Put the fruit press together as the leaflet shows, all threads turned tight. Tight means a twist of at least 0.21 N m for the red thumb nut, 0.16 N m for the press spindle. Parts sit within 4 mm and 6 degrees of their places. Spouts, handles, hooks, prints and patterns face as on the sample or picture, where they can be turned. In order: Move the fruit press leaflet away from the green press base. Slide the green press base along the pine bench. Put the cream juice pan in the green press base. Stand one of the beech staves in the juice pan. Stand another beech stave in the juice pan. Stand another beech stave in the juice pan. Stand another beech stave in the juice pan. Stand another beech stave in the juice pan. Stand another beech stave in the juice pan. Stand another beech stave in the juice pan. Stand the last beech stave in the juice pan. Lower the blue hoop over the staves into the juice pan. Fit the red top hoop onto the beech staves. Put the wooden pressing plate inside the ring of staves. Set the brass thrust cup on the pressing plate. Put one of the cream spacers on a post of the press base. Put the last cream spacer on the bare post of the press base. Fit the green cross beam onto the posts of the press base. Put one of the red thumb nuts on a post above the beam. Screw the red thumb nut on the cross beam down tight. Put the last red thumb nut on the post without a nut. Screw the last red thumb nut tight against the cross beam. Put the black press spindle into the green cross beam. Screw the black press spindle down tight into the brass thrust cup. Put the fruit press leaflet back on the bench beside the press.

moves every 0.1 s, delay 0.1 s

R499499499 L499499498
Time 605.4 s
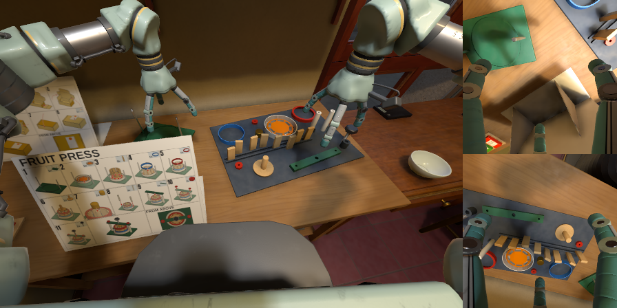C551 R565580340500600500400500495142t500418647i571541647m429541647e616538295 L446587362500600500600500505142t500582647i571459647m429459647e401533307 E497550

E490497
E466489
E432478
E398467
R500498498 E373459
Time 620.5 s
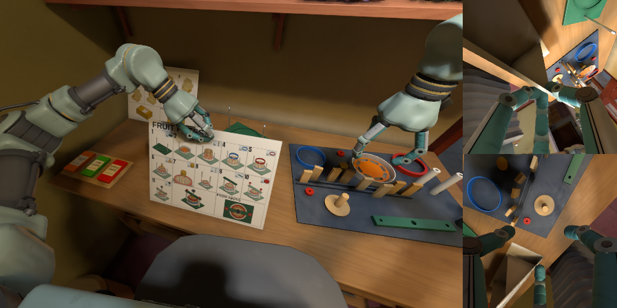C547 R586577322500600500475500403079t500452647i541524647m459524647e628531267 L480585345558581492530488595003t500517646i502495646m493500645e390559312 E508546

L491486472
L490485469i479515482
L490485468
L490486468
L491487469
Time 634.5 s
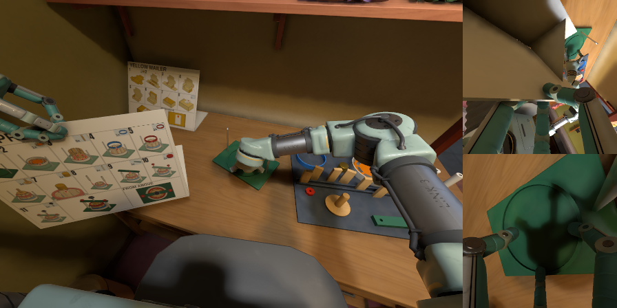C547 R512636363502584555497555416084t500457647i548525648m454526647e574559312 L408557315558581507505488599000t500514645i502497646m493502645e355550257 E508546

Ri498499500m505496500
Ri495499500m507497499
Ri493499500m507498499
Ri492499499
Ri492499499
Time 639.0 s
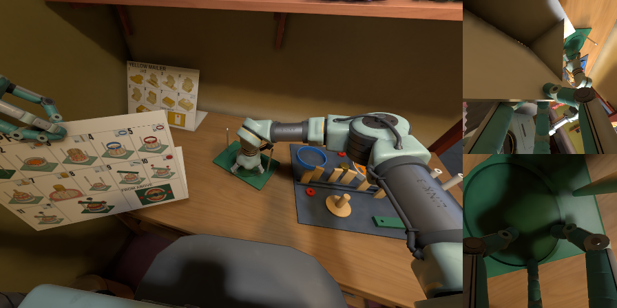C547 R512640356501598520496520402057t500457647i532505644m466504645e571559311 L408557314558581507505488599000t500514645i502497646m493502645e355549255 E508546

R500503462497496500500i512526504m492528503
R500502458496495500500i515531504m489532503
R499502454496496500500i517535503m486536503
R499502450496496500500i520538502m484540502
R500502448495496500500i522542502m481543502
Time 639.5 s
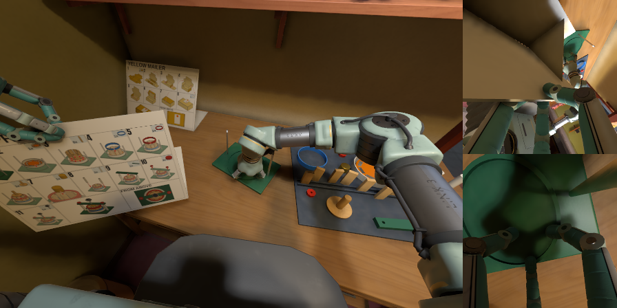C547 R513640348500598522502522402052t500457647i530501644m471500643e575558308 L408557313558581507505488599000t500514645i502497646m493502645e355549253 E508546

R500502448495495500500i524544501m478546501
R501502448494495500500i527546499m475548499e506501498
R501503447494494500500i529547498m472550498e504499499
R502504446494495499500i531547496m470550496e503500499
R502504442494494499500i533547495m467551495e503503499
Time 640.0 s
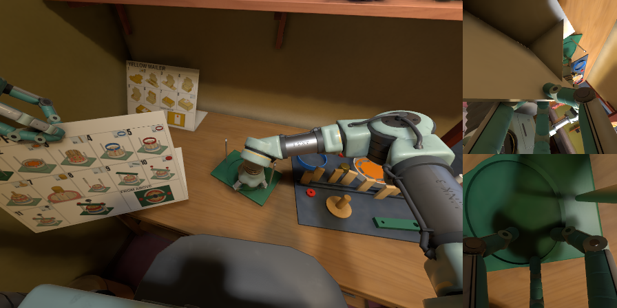C547 R513640337498597523508523403051t500457647i529509645m473507644e579557307 L408557313558581507505488599000t500514645i502497646m493502645e355549253 E508546

R502504440493494499500i534548494m465552494
R503504439493493499500i534548494m465552494
R504504437493493499500i533549493m465553493
R504504436493493499500i533549493m464554493
R506506436493494498500i532549492m464552493
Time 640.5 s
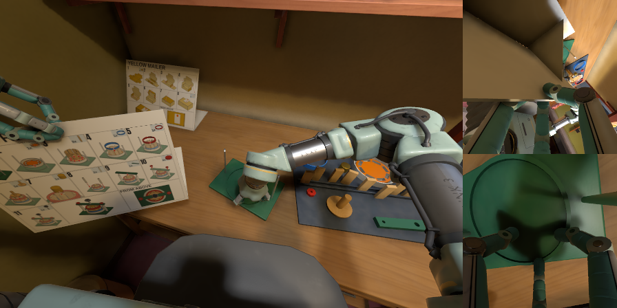C547 R512638322496598521516522404073t500457647i536520646m463533646e581555307 L408556313558581507505488599000t500514645i502497646m493502645e355549253 E508546

R505508454497495500500i516524494m504490502
R503504465499495501500i491484505m520469507
R501501466499496501500i480467508m522467506
R500500466i480467506m513480502
R499498473i486479501m505488500
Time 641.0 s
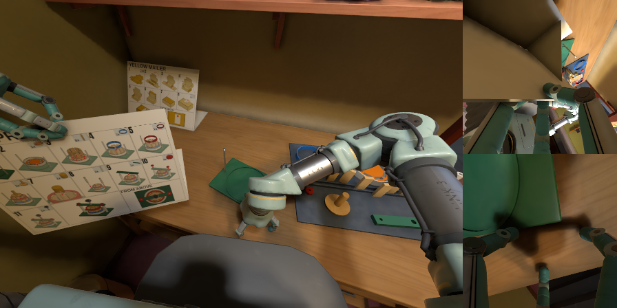C547 R513641304496598517524517404085t500458647i547536646m460530647e580558309 L408556315558581507505488599000t500514645i502497646m493502645e355549257 E508546

R500498485i493490500
R501498502
R502499513
R502497519
R502493518
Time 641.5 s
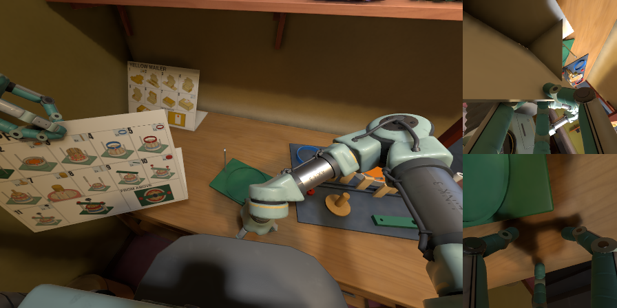C547 R513641302496598517524517405070t500457647i537522647m463521647e580559310 L408556315558581507505488599000t500514645i502497646m493502645e355550258 E508546

R501485513
R500478508500501500500
R500481504
hold
hold
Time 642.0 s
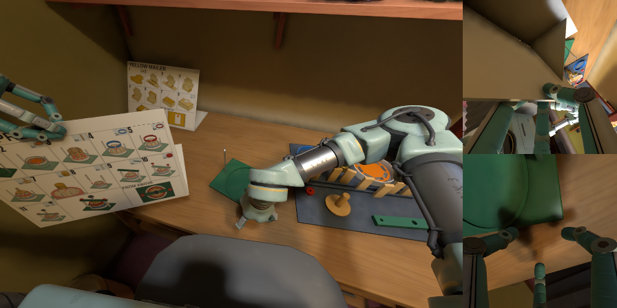C547 R513635307496599517523517404070t500457647i537522647m463521647e581554309 L408556315558581507505488599000t500514645i502497646m493502645e355549257 E508546

hold
hold
hold
hold
R500500499 L501498498t500487493
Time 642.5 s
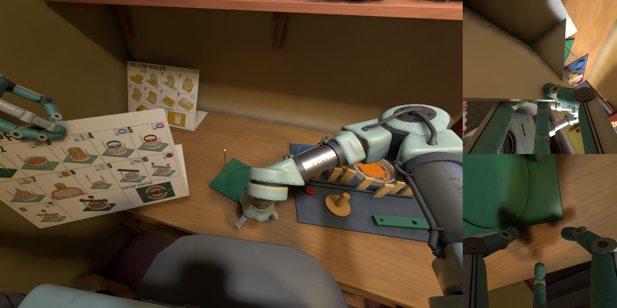C547 R513635307496599517523517404070t500457647i537522647m463521647e581554309 L408556315558581507505488599000t500514645i502497646m493502645e355549257 E508546

hold
hold
hold
R501492499t500496500i504502500m497502500e498492500 L503497501
R501483499t500487500i511506500m489506500 L506497505
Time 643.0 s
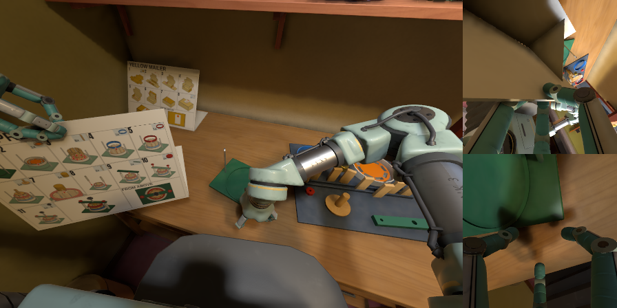C547 R513635307496599517523517404070t500457647i537522647m463521647e581554309 L408556315558581507505488599000t500514645i502497646m493502645e355549257 E508546

R501468499t500479500i518510500m482510500 L509496511500499500500
R503456498t500475500i522513500m478513500 L512496517
R513447498t500473500i524514500m476514500 L515497524500498500500
R526444499t500484500i518510499m482511499 L517497529
R539449500499501500500t500492500m490506499 L520498535501498500500
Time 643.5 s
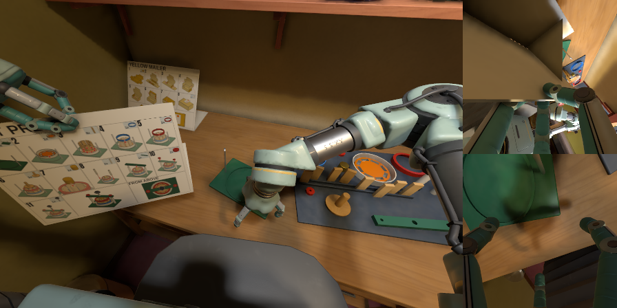C547 R515619307496598517523517404135t500424647i565538648m435537647e583543308 L412556322558581508503488599000t500514645i502497646m493502645e357549264 E508546

R548457500t500495499 L524498539501498500500
R554468499498501500500t500497500 L528500545501497501500
R557478498498501500500e554484459 L531502549500496500500
R564488494498501500500 L534504552500496500500
R572497491498502499500 L535507552501496500500
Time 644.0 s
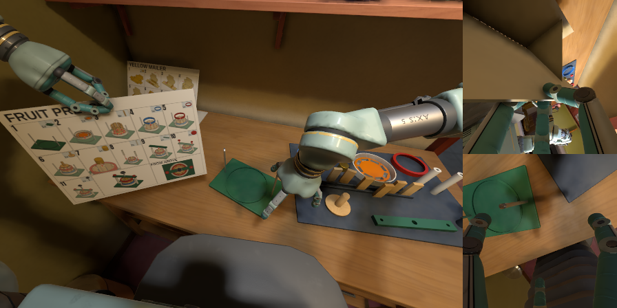C547 R536605307496599515522515404142t500418647i571541647m429541646e604532294 L423556341557581510500488599000t500514645i502497646m493502645e363549281 E508546

R577506488498502499500 L536509550501497500500
R579512486498502499500 L537510547501497500500
R578517485498502499500 L537511544501496500500
R577520484497502499500 L537513541
R576522484e534522431 L534514536501497500500
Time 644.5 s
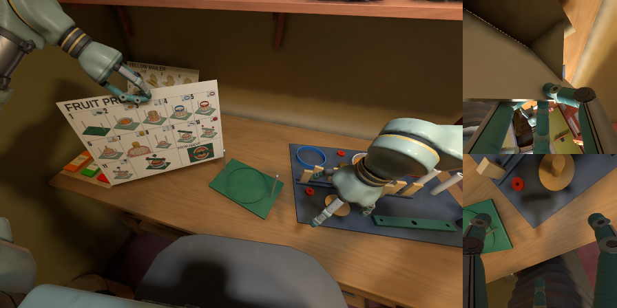C547 R567609303497599512519512403142t500418647i571541647m429541646e629536267 L437562362557581513495488599000t500514645i502497646m493502645e376550299 E508546

R575523484498502499500 L530513531500497500500
R574522484498501499500 L524511524
R572520485498501499500 L520509518501498500500
R564516487498501499500 L517508514
R553510490 L515506513501499500500
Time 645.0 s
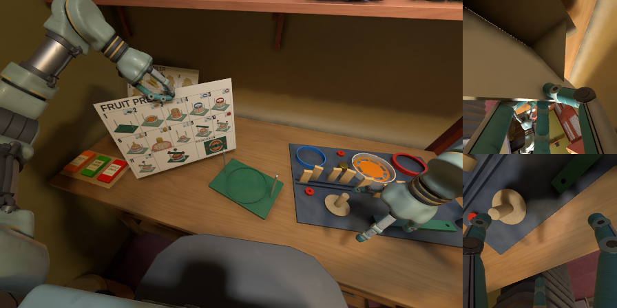C547 R599618297497600508517509402142t500418647i571541647m429541646e641546237 L449568374556581514492488599000t500514645i502497646m493502645e386552309 E508546

R536500494499501499500 L511504510
R522491497 L507503507500499500500
R509489498
hold
hold
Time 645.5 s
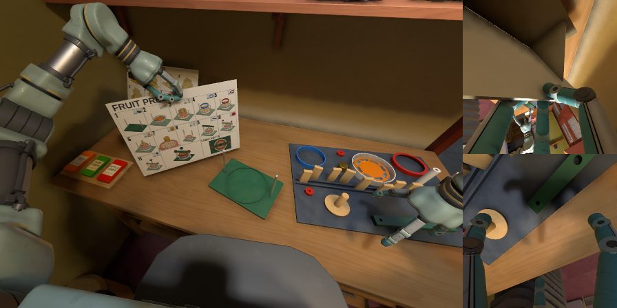C547 R611618295498600507516507402142t500418647i571541647m429541646e642551227 L453570378556581515491488599000t500514645i502497646m493502645e391553312 E508546

hold
hold
hold
hold
L499497499
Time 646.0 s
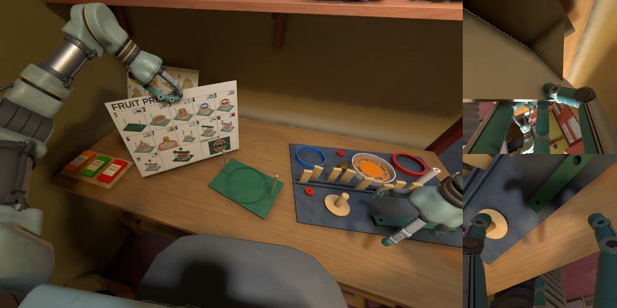C547 R611618295498600507516507402142t500418647i571541647m429541646e642551227 L453570378556581515491488599000t500514645i502497646m493502645e391553312 E508546

R499498499 L498497499
hold
hold
hold
L498504498
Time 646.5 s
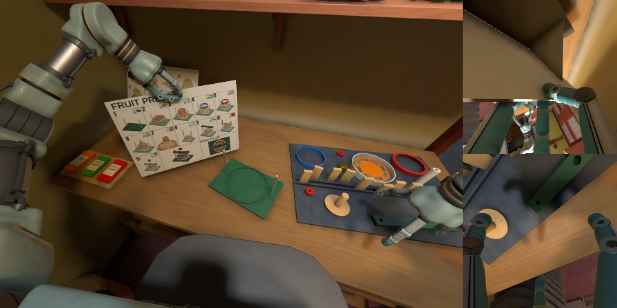C547 R611618295498600507516507402142t500418647i571541647m429541646e642551227 L452570378556581515491488599000t500514645i502497646m493502645e391552312 E508546

L498509498500501500500
L498515497
L498516498
L497515503
L494511509
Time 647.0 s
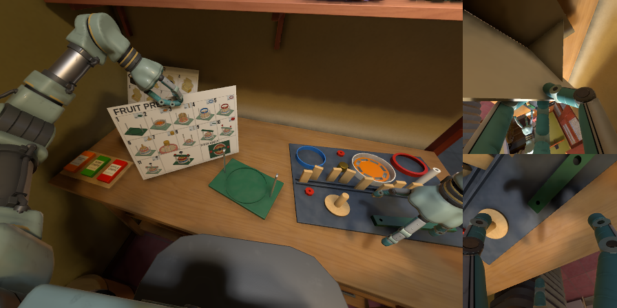C547 R611618295498600507516507402142t500418647i571541647m429541646e642551227 L452575378556581514492488599000t500514645i502497646m493502645e390555312 E508546

L492508516
L490506520
L490507522
L490508523
L490509523i479514482
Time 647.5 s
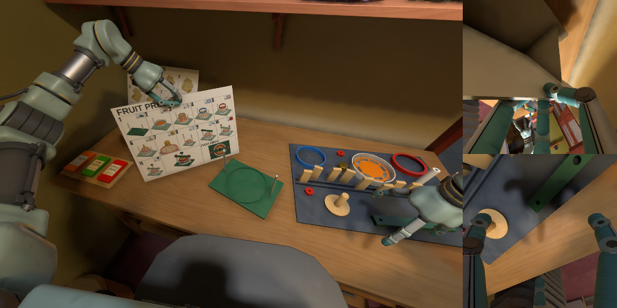C547 R611618295498600507516507402142t500418647i571541647m429541646e642551227 L448579386557581514492488599001t500514645i501497645m493503645e393555314 E508546

L490509523
L490510522
L490510521t500485492
L491509519i481515483
L492508516
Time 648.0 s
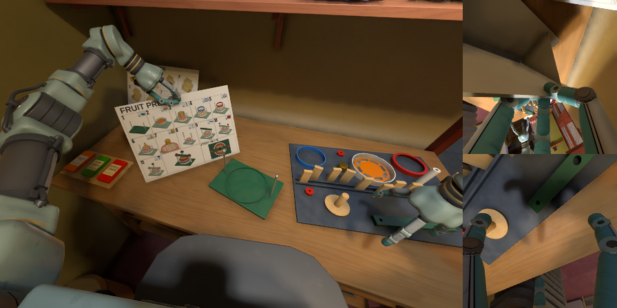C547 R611618295498600507516507402142t500418647i571541647m429541646e642551227 L444583396557581514492489599002t500515646i500497645m492503645e401553319 E508546

Lm524506484
L497502504501500501500
Lt500484491
Li483516483
hold
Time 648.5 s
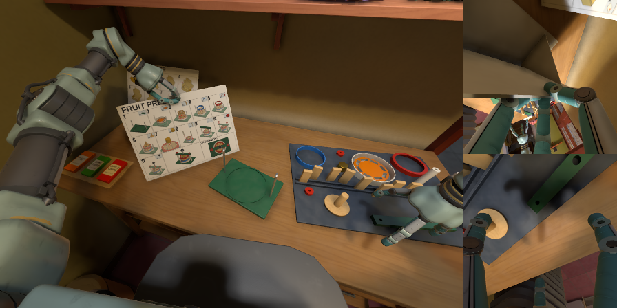C547 R611618295498600507516507402142t500418647i571541647m429541646e642551227 L443585400557581514492488599002t500515646i499497645m492503645e407551322 E508546

Lt500488494i486512489m518506489
L499502497t500496498i495505497m507502497
L500502496t500501500i501500500m499500500
Lt500502500i502499500m498498500
L501501495t500502500i503498500m498497500
L501500494t500503500i504498500m497497500
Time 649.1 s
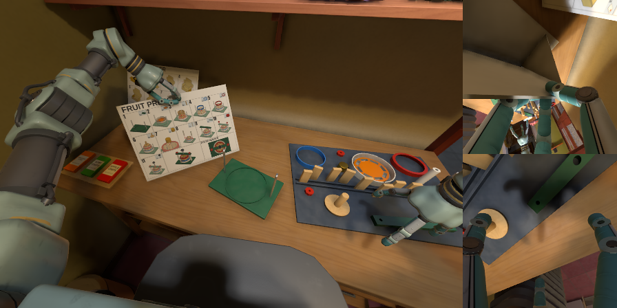C547 R611618295498600507516507402142t500418647i571541647m429541646e642551227 L443585399556581514492488599007t500518646i500495645m489504645e407551321 E508546

L501499494t500513500i520491501m488489501
L501498494t500524499i527488501m482483501
L501498495t500523499i527488501m481482501
L501499495t500511500i521491500m487487501
L501500495t500499501i516494500
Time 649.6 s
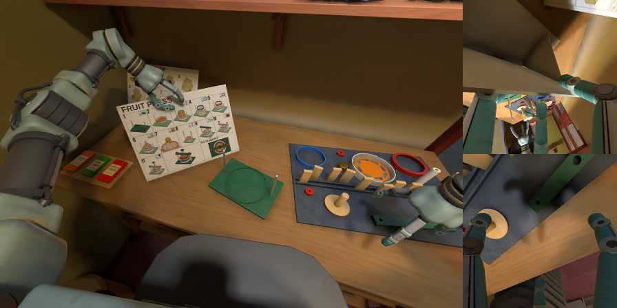C547 R611618295498600507516507402142t500418647i571541647m429541646e642551227 L444585398556581515492488599053t500542646i525483646m472486646e404553320 E508546

L501500495t500495501i512496500
L501499495
L501499495i505500500m499499500
L501499495i502501500
L501499495i497502500
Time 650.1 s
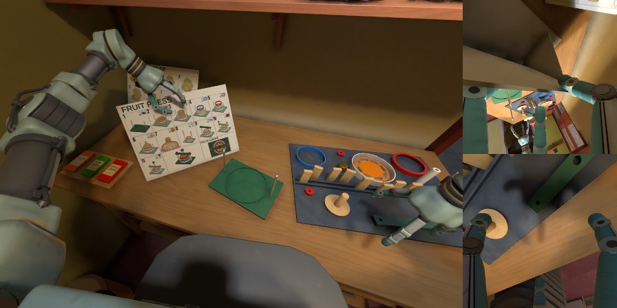C547 R611618295498600507516507402142t500418647i571541647m429541646e642551227 L444586396556582515492488599064t500538647i539479646m468482646e402554319 E508546

L501498495i494502501
L500492496
L500486497
L500476498
L501471497
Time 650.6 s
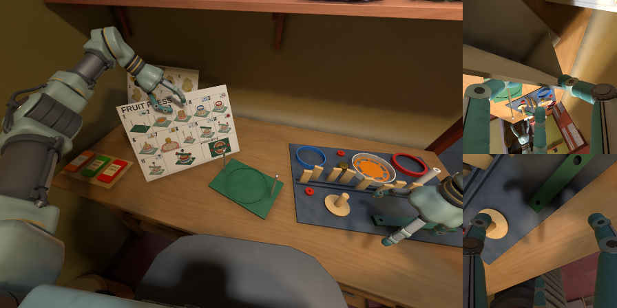C547 R611618295498600507516507402142t500418647i571541647m429541646e642551227 L445583395556581515492488599061t500538647i534481647m467481646e401553319 E508546

L500472489499500503500
L498478478498500507500
L497487463497500513500
L496496452496500517500
L495504442495500520500
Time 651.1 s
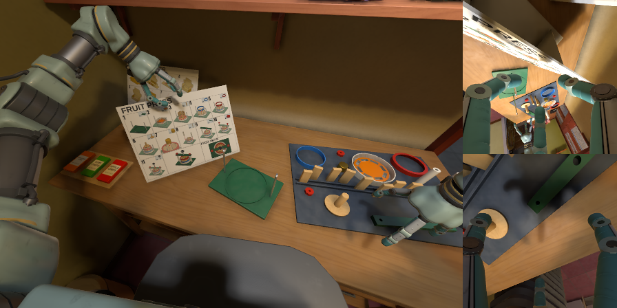C547 R611618295498600507516507402142t500418647i571541647m429541646e642551227 L444574388548587513493489599060t500538647i533481647m467481646e398547317 E508546

L494512439494500521500
L494515443494500520500
L495516449495500518500
L495517453495500517500
L495520454495501517500
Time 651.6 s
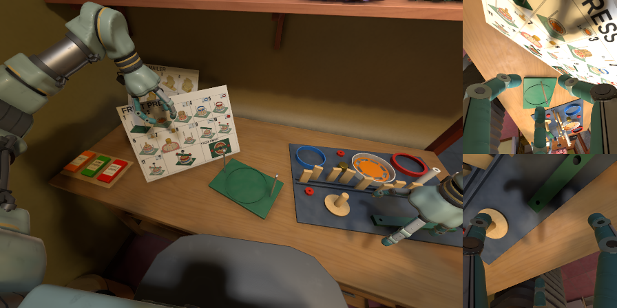C547 R611618295498600507516507402142t500418647i571541647m429541646e642551227 L441580365521597506495495600060t500538647i533481647m467481646e387545309 E508546

L495524457495501516500
L496528462496500514500
L497526472497500510500
L498521482498500506500
L498511491
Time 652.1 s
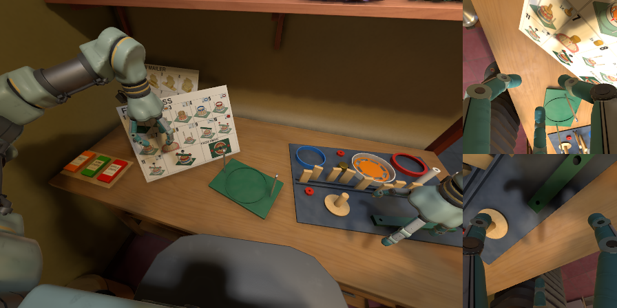C547 R611618295498600507516507402142t500418647i571541647m429541646e642551227 L439591349501600501496499600060t500538647i533481647m467481646e384546307 E508546

hold
L499501498
hold
hold
B500500501
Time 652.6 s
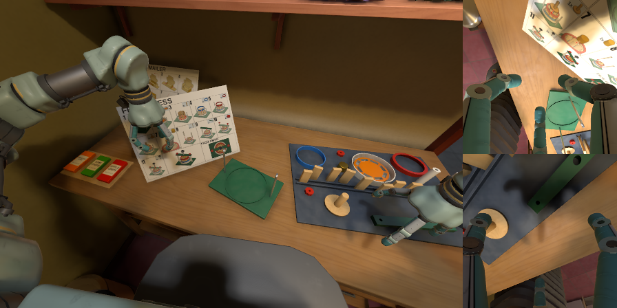C547 R611618295498600507516507402142t500418647i571541647m429541646e642550227 L439593347500600500496500600060t500538647i533481647m467481646e383547306 E508546

B499498508
B497494520
B494489536
B491485550
L501497497 B489481562
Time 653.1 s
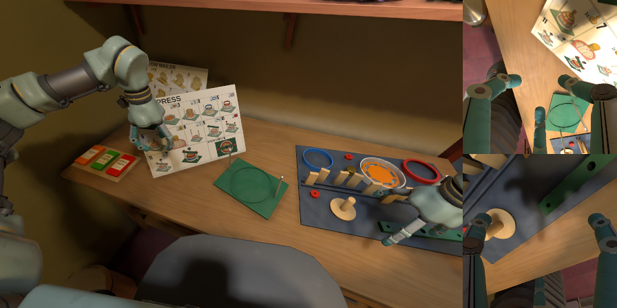C547 R611618295498600507516507402142t500418647i571541647m429541646e642550224 L439593347500600500496500600060t500538647i533481647m467481646e385547308 E508546

B488478570
B488476576
B488476578
B488477577
B489478572
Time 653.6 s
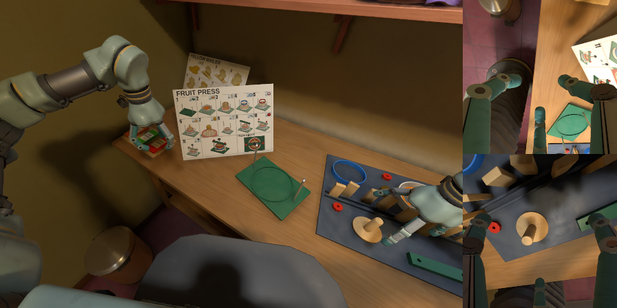C547 R611618295498600507516507402142t500418647i571541647m429541646e641551224 L439593348500600500496500600060t500538647i533481647m467481646e385547311 E508546

B490480565
B491484554
B493488541
B496492525
B498497511
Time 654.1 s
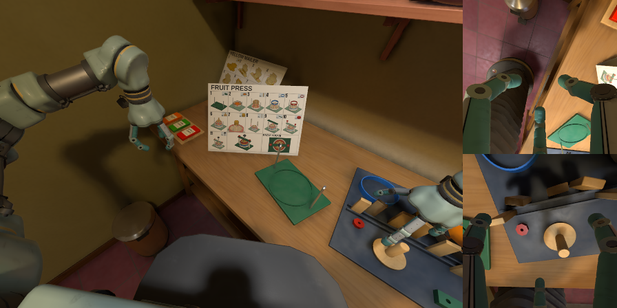C547 R611618295498600507516507402142t500418647i571541647m429541646e641550227 L439593348500600500496500600060t500538647i533481647m467481646e383547308 E508546

hold
hold
hold
hold
hold
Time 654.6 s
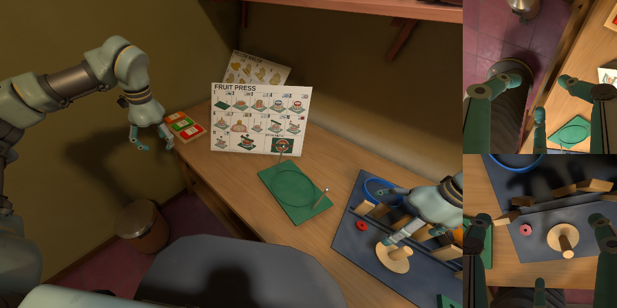C547 R611618295498600507516507402142t500418647i571541647m429541646e642550227 L439593347500600500496500600060t500538647i533481647m467481646e384547306 E508546

hold
hold
hold
E498500
E481500
E452500
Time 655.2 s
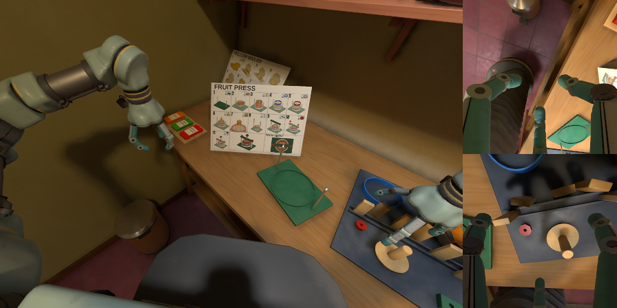C547 R611618295498600507517507402142t500418647i571541647m429541646e642551227 L439593347500600500495500600060t500538647i533481647m467481646e383547306 E508546

E416500
E384500
E363500
E355500
E363500
